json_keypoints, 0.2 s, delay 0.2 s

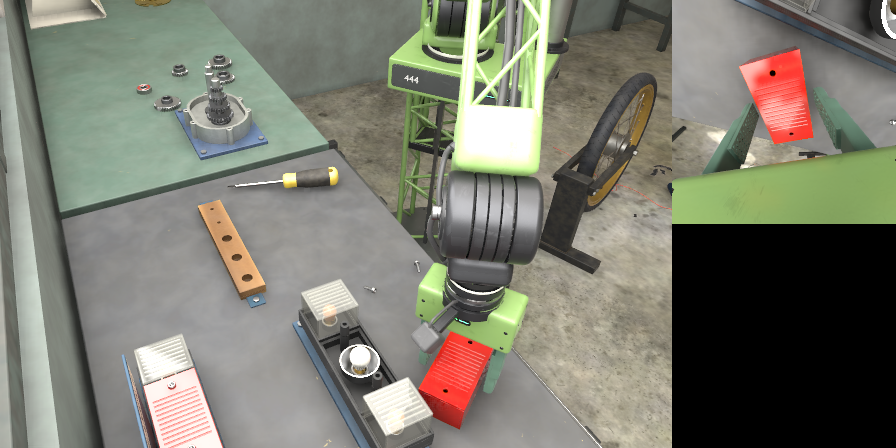R 944 305 963, 0 1 -100, -4 -100 -1, 74. Base. Camera 1406 380 1566, -68 -36 -64, -47 88 0
{"arm": {"points": [943.4, 304.2, 1082.5, 945.5, 351.6, 962.8, 941.9, 258.0, 962.3]}, "base": [0.0, 0.0, 0.000]}

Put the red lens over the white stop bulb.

{"arm": {"points": [943.2, 304.2, 1064.5, 945.2, 351.6, 944.7, 941.7, 258.0, 944.2]}}
